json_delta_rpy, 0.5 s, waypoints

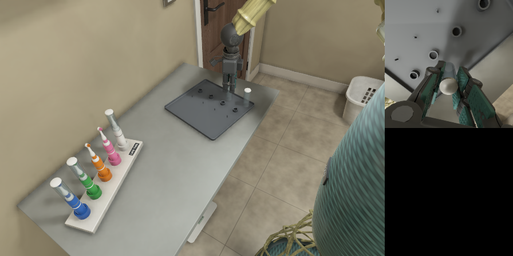R 588 -450 74, 0 0 -100, 19 -98 0, 24. Base. Camera 290 367 724, 37 -59 -72, -88 -46 -7

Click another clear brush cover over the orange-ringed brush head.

{"arm": {"position": {"x": 5.6, "y": 14.7, "z": 40.4}, "grip": 0.01}}
